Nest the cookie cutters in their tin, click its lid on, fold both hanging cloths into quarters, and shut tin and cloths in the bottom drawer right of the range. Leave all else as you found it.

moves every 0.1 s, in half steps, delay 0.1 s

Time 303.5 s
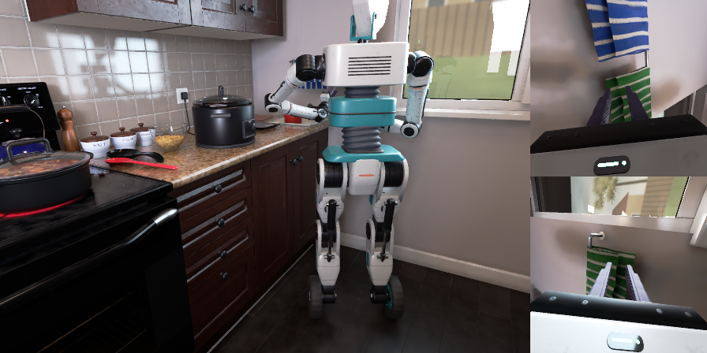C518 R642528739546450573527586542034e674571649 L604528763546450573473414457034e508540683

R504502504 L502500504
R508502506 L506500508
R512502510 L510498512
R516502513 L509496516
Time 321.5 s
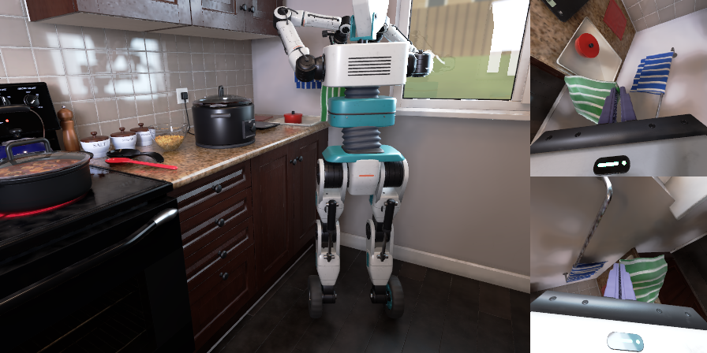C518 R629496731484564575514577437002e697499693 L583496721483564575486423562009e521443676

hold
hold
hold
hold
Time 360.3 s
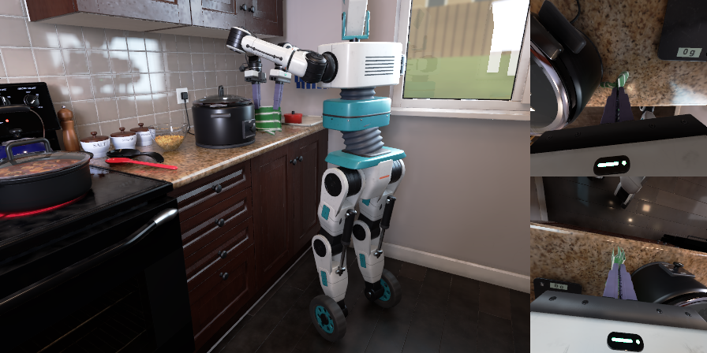C518 R511545649484599494450486415004e583498691 L488545662502599483550514586003e474471599

hold
hold
R500504500498500502500 L498504502498500502500
R500508500494500504500 L498506502494502504500
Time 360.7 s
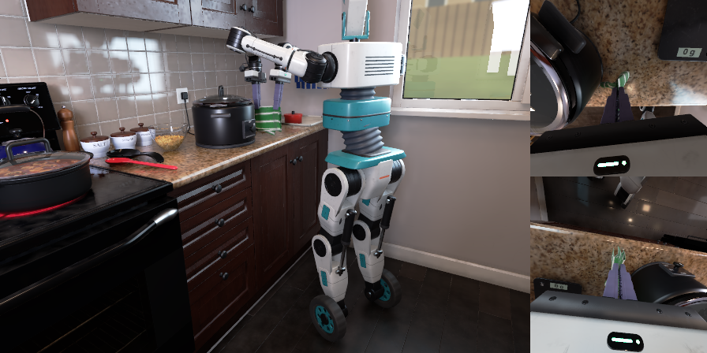C518 R511545649484598493450486415004e583498691 L488545662502598483550514586003e474471600

R500510502490500506500 L498508504490502506500
R500512502488500508500 L500512504490502508500
R500514502486502507500 L500514504488500510500
R502514502486502507500 L498514504486500509500
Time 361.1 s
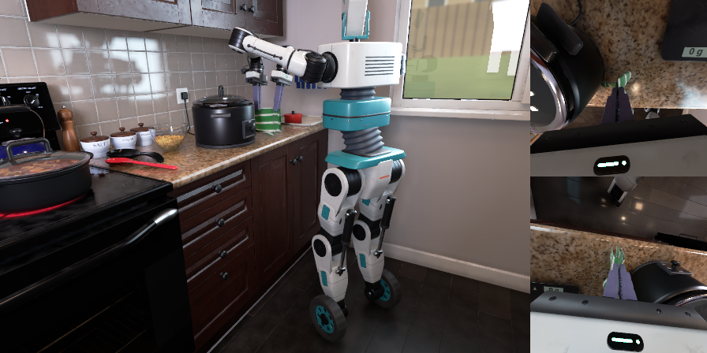C518 R510548649479597485450476417004e587503696 L488548662497597474550524583003e477471607

R502514502486502507500 L500514506486502509500
R500514504486502507500 L500514508488502510500
R504514506486500509500 L502514508488502510500
R506516510486500509500 L504514512486502509500
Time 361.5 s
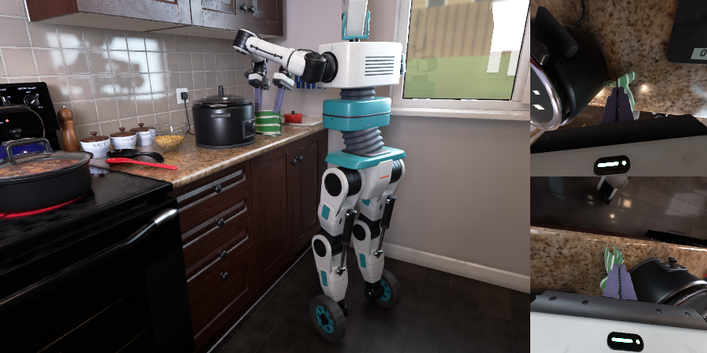C518 R511550650473593477451466420004e591508699 L488550664491593466549534580003e480472613

R509516516484500507500 L509514518486502509500
R513516519484500507500 L513516521488500510500e536506553
R515516521486500507500 L513516523488500510500
R517516523486500509500 L513516525486500509500
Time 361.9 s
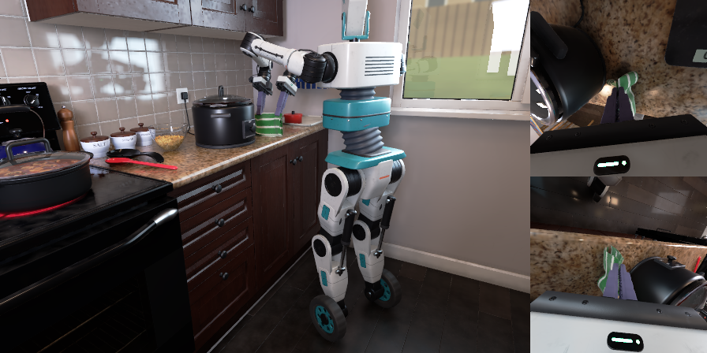C518 R513554654467588467453454425004e599516704 L491554667485588456546546576003e486474625

R517518525486498509500 L513516525486500509500
R517518525486498507500 L513516525488502510500
R515514521488500506500 L513514523490502508500
R511512516490500506500 L511512518490500508500
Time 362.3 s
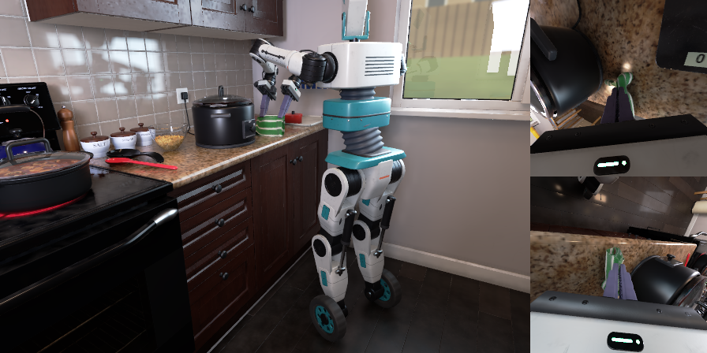C518 R516558659461582458457443430004e610524708 L494557673479582447543557570003e495480636

R510510512492500504500 L507510514492500506500
R508508510494500502500 L506508510496502504500
R504504504496500502500
hold
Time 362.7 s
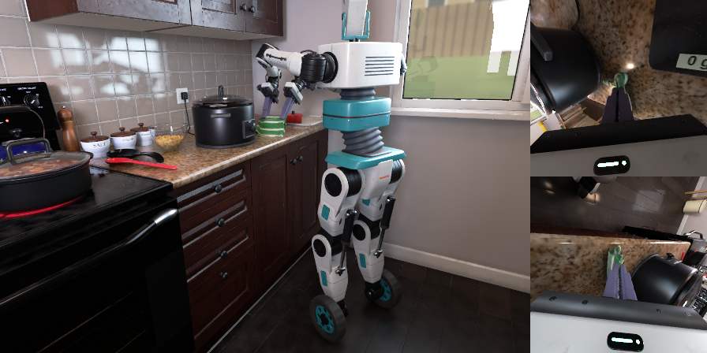C518 R518559662459578453458438433004e615528710 L496559676477578443542562567003e502485643

hold
hold
hold
R504502506502498498500 L504502506500498500500
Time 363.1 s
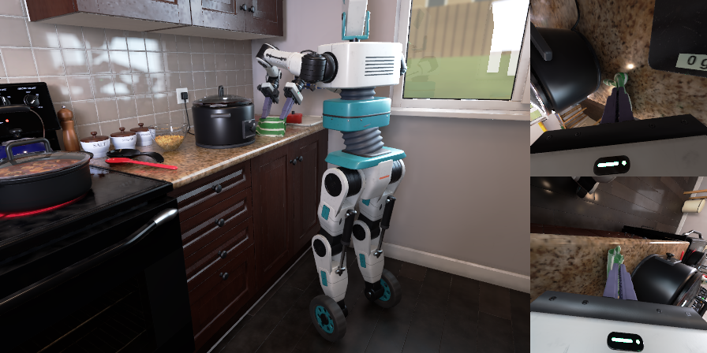C518 R518559662458578453459438433004e616529710 L496559675476578443542561567003e502485643

R510504512504498496500 L507504514502498498500
R515506521506500496500e508484510 L511506520504500496500
R517508525506500496500 L515508525506500496500
R519512525506498494500 L519512527508500496500
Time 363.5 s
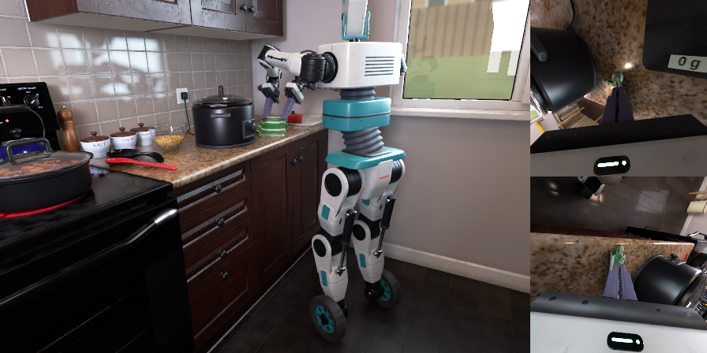C518 R521561666461581456458442431004e618527711 L499561680479581444542559569003e505487645

R519516527508498494500 L517516529510500496500
R517520527508500494500 L515520527508500496500
R517522523508500494500 L515522525508500496500
R515524521506500494500 L511524520508500496500
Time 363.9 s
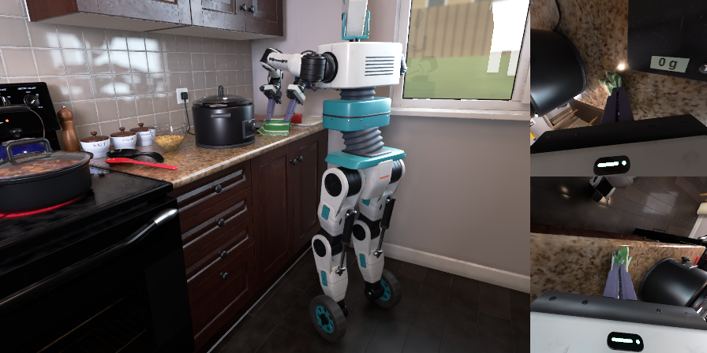C518 R525565672464585461456448427004e620526713 L502565685482584450544553573003e507490647

R511524516506500496500 L509522516506500496500
R508520510 L506518512504500498500
R506512506502500498500 L504514510
R504506504502500498500 L502506506502500500500e506498502
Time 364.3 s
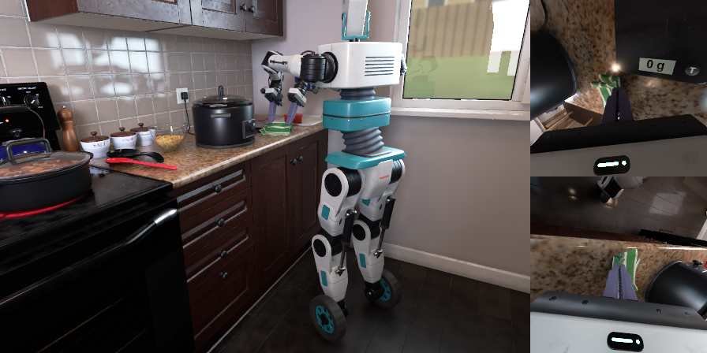C518 R526569674465586464455451426004e621527713 L504569688484586452545550574003e508492647

Le502490498
hold
hold
R502508502 L500508502500502500500
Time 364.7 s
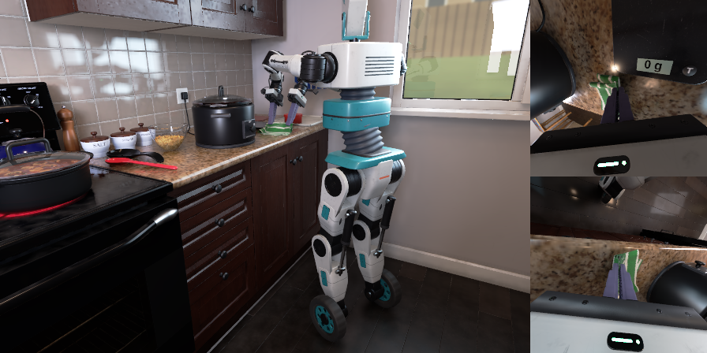C518 R527569675466587464455452425004e622527713 L504569688484587453545549575003e509492648

R502514504 L500516506502502500500
R502518506 L502518508502502500500
R504518506 L502516508
R502510504 L502510506
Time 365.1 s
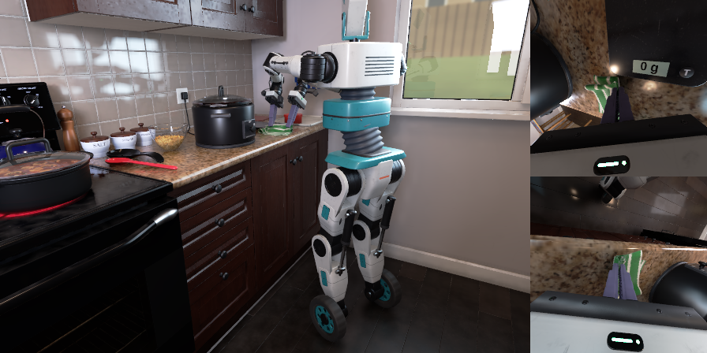C518 R527573676466587464455452425004e623528713 L505573690484587454546548575003e510494649

L500504502
R500500500
hold
R502500500500500498528 L498500500500500500529
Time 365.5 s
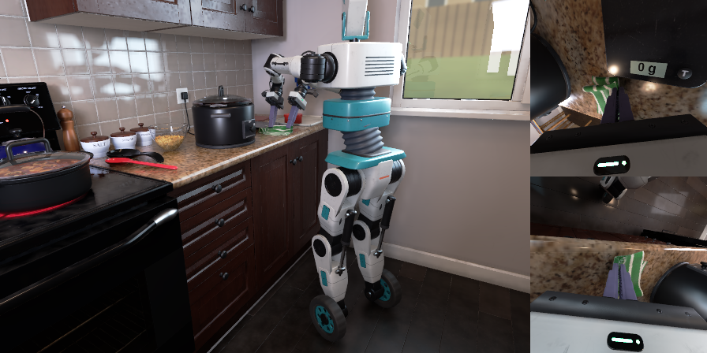C518 R527573676466587464455452425004e623528713 L505573690484587454546548575003e511495649

hold
R500502498
hold
hold
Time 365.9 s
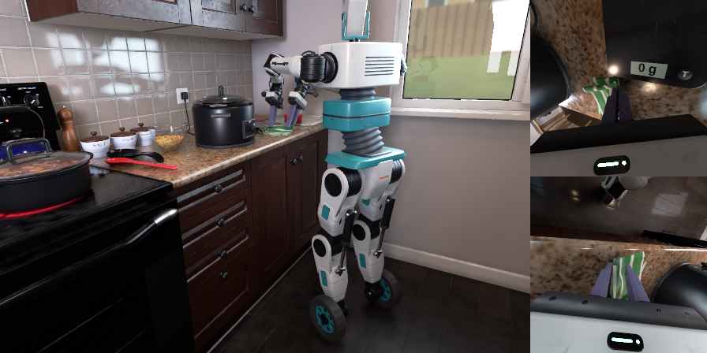C518 R527573676467587464454452425032e622528712 L505573690484587454546548575014e510495649

hold
hold
hold
hold
